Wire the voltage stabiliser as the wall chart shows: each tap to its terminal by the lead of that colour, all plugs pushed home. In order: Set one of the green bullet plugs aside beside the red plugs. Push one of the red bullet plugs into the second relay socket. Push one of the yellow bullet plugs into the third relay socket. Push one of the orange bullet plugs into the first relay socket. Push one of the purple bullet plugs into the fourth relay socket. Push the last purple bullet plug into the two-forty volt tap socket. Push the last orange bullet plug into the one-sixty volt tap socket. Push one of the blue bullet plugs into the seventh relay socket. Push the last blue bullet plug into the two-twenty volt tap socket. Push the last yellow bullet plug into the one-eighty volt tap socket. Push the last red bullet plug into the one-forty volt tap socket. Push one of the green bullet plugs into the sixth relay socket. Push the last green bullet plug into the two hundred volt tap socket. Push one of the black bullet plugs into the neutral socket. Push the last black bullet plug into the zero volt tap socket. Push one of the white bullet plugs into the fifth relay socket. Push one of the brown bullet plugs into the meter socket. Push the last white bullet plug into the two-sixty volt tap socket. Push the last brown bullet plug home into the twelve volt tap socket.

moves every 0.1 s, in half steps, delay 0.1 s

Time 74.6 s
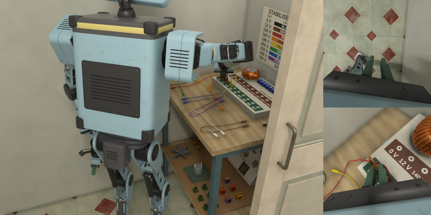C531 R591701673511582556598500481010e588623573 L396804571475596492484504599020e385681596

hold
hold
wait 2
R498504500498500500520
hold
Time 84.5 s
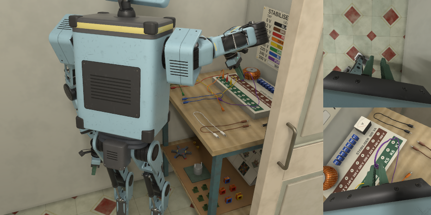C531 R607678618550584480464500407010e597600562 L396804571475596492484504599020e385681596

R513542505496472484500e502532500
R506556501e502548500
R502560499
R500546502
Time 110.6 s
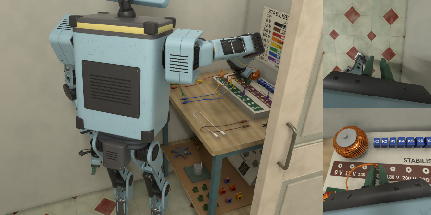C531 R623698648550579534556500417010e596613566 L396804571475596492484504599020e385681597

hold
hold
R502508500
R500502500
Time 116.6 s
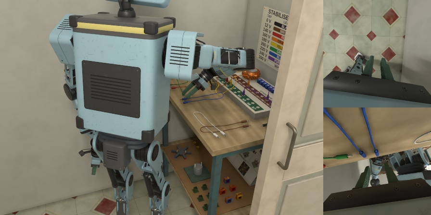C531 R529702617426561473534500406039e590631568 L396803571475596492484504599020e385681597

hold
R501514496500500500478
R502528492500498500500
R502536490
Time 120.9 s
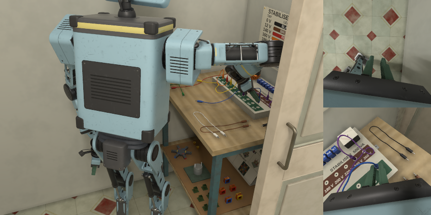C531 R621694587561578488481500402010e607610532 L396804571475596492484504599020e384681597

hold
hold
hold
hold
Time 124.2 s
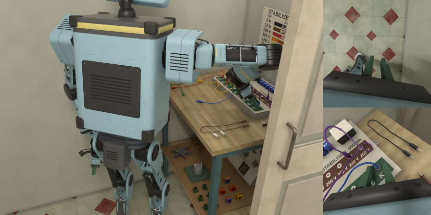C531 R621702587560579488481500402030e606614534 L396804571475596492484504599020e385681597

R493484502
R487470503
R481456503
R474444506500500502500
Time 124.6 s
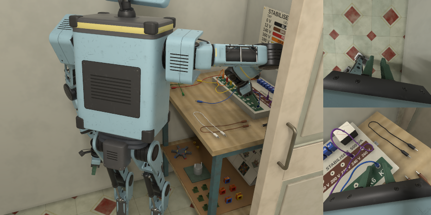C531 R619697587560579489481500402030e607613533 L396804571475596492484504599020e385681597

R467438508500500506500
R452442517503502519507
R432452526507504539500
R412472540512506559508
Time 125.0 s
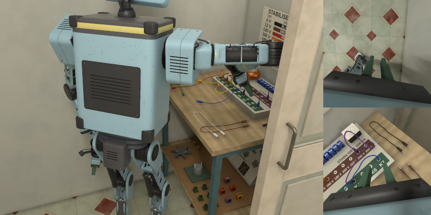C531 R610685590551585490480500402037e607609530 L396804571475596492484504599020e385681596

R393498549516506574500e500490502
R381524555518506583500e500500508
R376540557522508586500e499516512
R376548557522508586500e498530516
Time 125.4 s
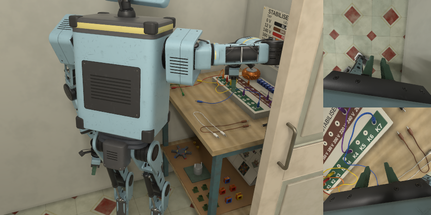C531 R587685600499600500476500403040e607607530 L396804571475596492484504599020e385681596

R378544558524508586500e495540519
R383538557527508583500e494552525
R391532555528508579500
R410532545522506567500
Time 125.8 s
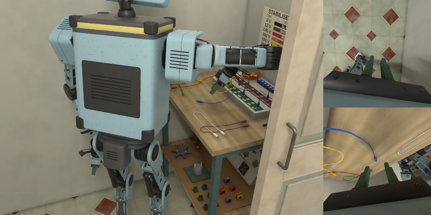C531 R561693612442580517471499404040e606615534 L396804571475596492484504599020e385681596

R436534533517506548500
R462538521511504530500
R483536508
R496524501
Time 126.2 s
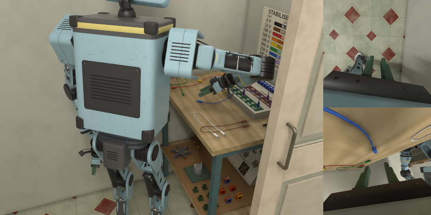C531 R550700619421556526469500405040e603629539 L396804571475596492484504599020e384681597

hold
hold
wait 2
R500514498500500500478
R501528496
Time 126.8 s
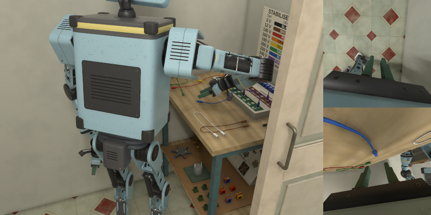C531 R549702619421556526469500405040e602631540 L396804571475596492484504599020e384681597

R501536496
R500536498
R500530498
R500520500500500500500
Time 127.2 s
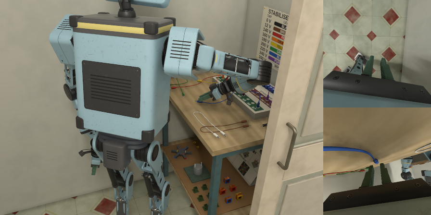C531 R550709618421556526469500405018e601635541 L396804571475596492484504599020e384681597

R500510500
R500504500
hold
R500502500500500500481
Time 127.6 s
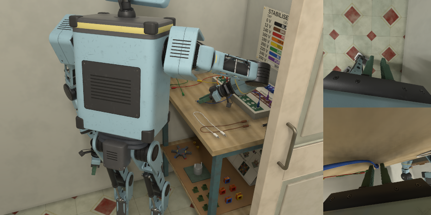C531 R550711618421556526469500405018e600636542 L396804571475596492484504599020e384681597

hold
hold
hold
hold
hold
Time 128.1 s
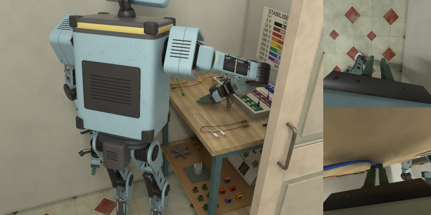C531 R550711618421556526469500405010e600636542 L396804571475596492484504599020e384681597

R500492500
R502480500
R504460501499500498500
R508444500497498495500e514458493
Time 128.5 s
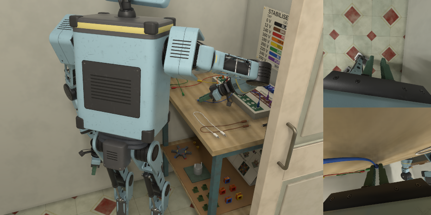C531 R550708618421556526469500405010e600635541 L396804571475596492484504599020e384681597

R523428500497494489500
R538418497495490480500
R555414495491486471500
R569412495490484465500
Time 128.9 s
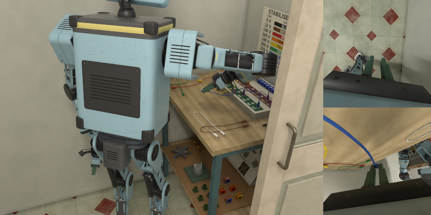C531 R556693617427565520474500404010e604624539 L396804571475596492484504599020e385681596

R586428493489482454500
R601452490489478446500
R621476493491474438500e499456518
R633494494493470430500
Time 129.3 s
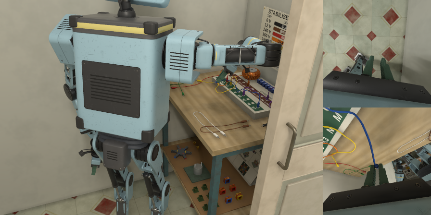C531 R575679616452588507488501401010e606612538 L396804571475596492484504599020e385681596

R642502494496470425500
R643502497501470424500
R645498497505470423500
R642496501509470424500
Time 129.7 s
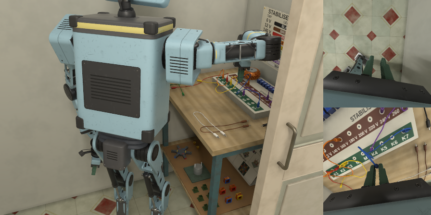C531 R605679615503600501510501401010e606607540 L396804571475596492484504599020e385681596

R630500502511470431500e504498476
R611506503513474439500e504502476
R578524503511480457500
R547544503508488475500
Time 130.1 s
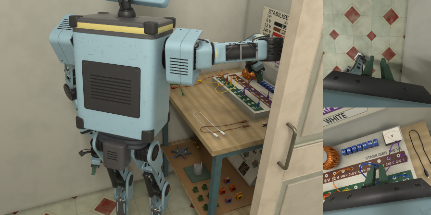C531 R630680615547587514529500404010e606606536 L396804571475596492484504599020e385681596

R522556501503494488500
R506558500
R500546500
R498532500
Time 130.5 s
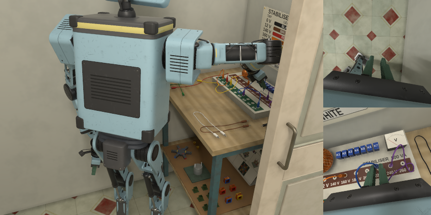C531 R635691616553583518533500405010e606610537 L396804571475596492484504599020e385681597

hold
hold
hold
R498506501
R498512501500500502500
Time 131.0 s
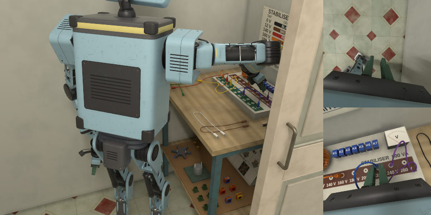C531 R635694616553583518533500405010e606612539 L396804571475596492484504599020e385681597

R500514502
R500512502
R500512500
R500512498
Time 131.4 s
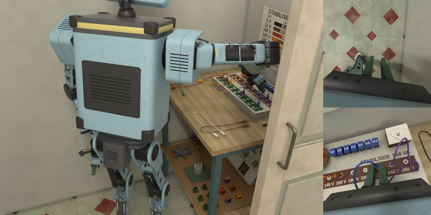C531 R634696616552583518533500405010e605613540 L396804571475596492484504599020e385681597

R500512498
R500510500
R500506500
hold
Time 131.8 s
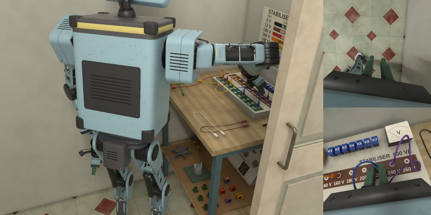C531 R634698616553583518533500405010e605614540 L396804571475596492484504599020e385681597

R500504500
hold
R500506500
R500512500
R500520500
R500524500
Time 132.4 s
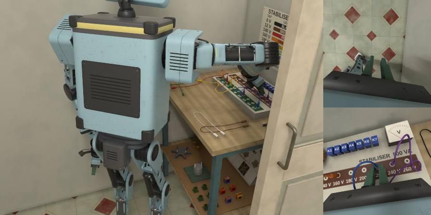C531 R634699616553583518533500405010e605614541 L396804571475596492484504599020e385681596

R500526500
R500524500
hold
R500510500
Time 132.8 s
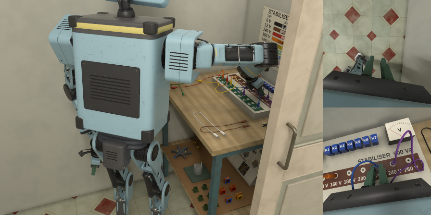C531 R634701616554582518532500405010e605615542 L396804571475596492484504599020e385681596

R500506500
R500504500
hold
hold
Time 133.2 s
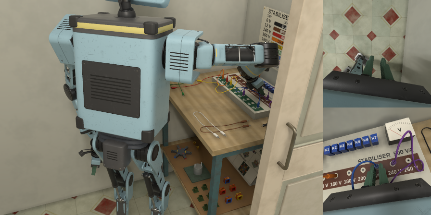C531 R634701616553583518533500405010e605615541 L396804571475596492484504599020e385681596

hold
R500504502500500502519
hold
hold
hold
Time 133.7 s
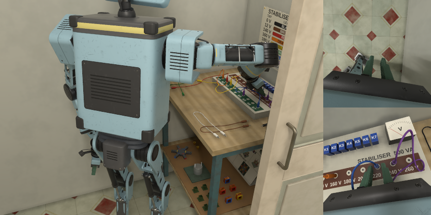C531 R634702616552583518532500405030e605615542 L396804571475596492484504599020e385681597

R498496500
R495488497
R489472495
R483458494
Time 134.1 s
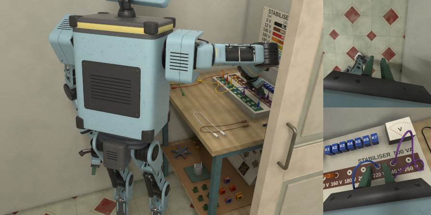C531 R634700616552583518533500405029e605615541 L396804571475596492484504599020e385681597

R477448494
R472442495500502502500e504474483
R465444508498508510505e501472502
R450450525495518519500
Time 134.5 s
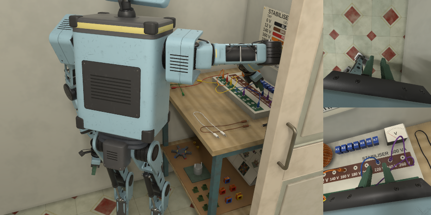C531 R629690615552584518532500405029e606610536 L396804571475596492484504599020e385681597

R434460547492526533504
R419470566491534545500
R408482578493540552500
R405492583497544555500
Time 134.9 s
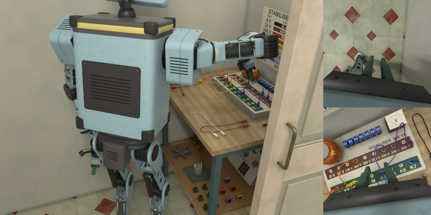C531 R616680624534594506515501401038e604606548 L396803571475596492484504599020e384681597

R404498587500544556500
R401500589507542555500
R401500591513542555500
R404500593517544554500
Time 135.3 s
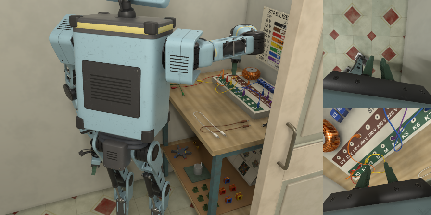C531 R595679642494600501482500402038e595610566 L396804571475596492484504599020e384681597

R406502596520542550500e467532539
R408504594523542549500
R415516592526540546500
R425538586529538540500
